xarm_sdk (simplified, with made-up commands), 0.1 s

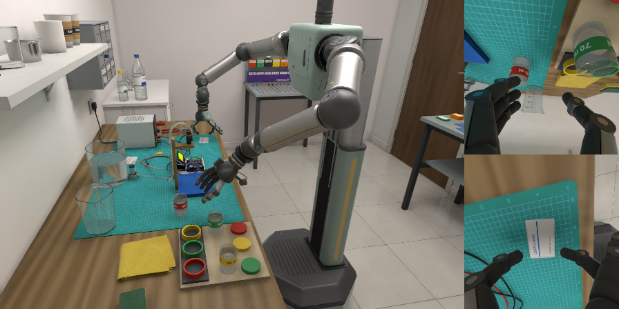R 486 -502 42, 0 0 -100, -99 12 0, 56, tips 0 -38 134, 23 103 129, 0 36 136, -23 103 129. L 548 278 127, 71 1 -70, -2 100 -1, 67, tips 0 43 145, 23 -42 147, 0 -42 146, -23 -42 146. Base. Camera 613 1211 710, -16 -89 -42, -99 17 1
right.set_servo_cartesian([486.5, -502.2, 42.3, 179.9, -0.1, -97.0])
right.set_gripper_position(375)
right.move_thumb(0.0, -37.6, 134.1)
right.move_index(23.0, 103.0, 128.9)
right.move_middle(0.0, 35.8, 135.7)
right.move_ring(-23.0, 102.8, 128.9)
left.set_servo_cartesian([548.2, 278.2, 126.8, -179.3, 45.3, -178.4])
left.set_gripper_position(452)
left.move_thumb(0.0, 43.1, 145.0)
left.move_index(23.0, -41.6, 146.5)
left.move_middle(0.0, -41.6, 146.4)
left.move_ring(-23.0, -41.8, 146.5)
base.move(0.0, 0.0, 0.0)

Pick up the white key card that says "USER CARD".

right.set_servo_cartesian([486.2, -502.0, 42.7, 179.9, 0.0, -97.0])
right.set_gripper_position(377)
right.move_thumb(0.0, -37.7, 134.0)
right.move_index(23.0, 102.9, 129.0)
right.move_middle(0.0, 36.0, 135.4)
right.move_ring(-23.0, 103.2, 128.2)
left.set_servo_cartesian([514.8, 317.6, 126.4, -179.5, 45.8, -175.6])
left.set_gripper_position(457)
left.move_thumb(0.0, 43.4, 145.0)
left.move_index(23.0, -41.6, 146.3)
left.move_middle(0.0, -41.6, 146.3)
left.move_ring(-23.0, -42.2, 146.5)
base.move(0.0, 0.1, 0.0)
